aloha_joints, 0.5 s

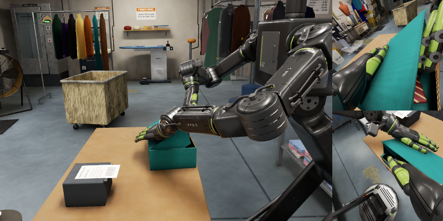R joints 44 37 -55 118 78 -77 49, 312 -18 138, -65 31 -69, 72 55 -42, 28, tips 56 104 74, 26 142 99, 4 152 103, -18 145 97, -40 123 85. L joints 58 40 -83 92 84 -29 1, 482 43 44, -12 -35 -93, -70 69 -17, 30, tips 59 -103 74, 27 -143 97, 5 -153 102, -18 -145 97, -40 -123 85. Torso joints 435. Base. Camera 467 974 458, 0 -96 -28, -100 1 -2
[1.005, 0.700, -1.448, 1.603, 1.459, -0.500, 0.011, 0.32, 0.059, -0.103, 0.074, 0.027, -0.143, 0.097, 0.005, -0.153, 0.102, -0.018, -0.145, 0.097, -0.040, -0.123, 0.085, 0.762, 0.643, -0.964, 2.061, 1.364, -1.347, 0.863, 0.29, 0.056, 0.104, 0.074, 0.026, 0.142, 0.099, 0.004, 0.152, 0.103, -0.018, 0.145, 0.097, -0.040, 0.123, 0.085, 0.435, 0.000, 0.000, 0.000]

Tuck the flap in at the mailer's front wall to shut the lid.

[0.957, 0.703, -1.463, 1.618, 1.275, -0.400, 0.053, 0.33, 0.059, -0.101, 0.077, 0.027, -0.143, 0.097, 0.004, -0.153, 0.103, -0.018, -0.145, 0.098, -0.040, -0.123, 0.085, 0.731, 0.668, -0.981, 2.143, 1.260, -1.308, 0.884, 0.32, 0.056, 0.104, 0.074, 0.027, 0.144, 0.096, 0.005, 0.157, 0.098, -0.018, 0.145, 0.098, -0.040, 0.123, 0.084, 0.435, 0.000, 0.000, 0.000]
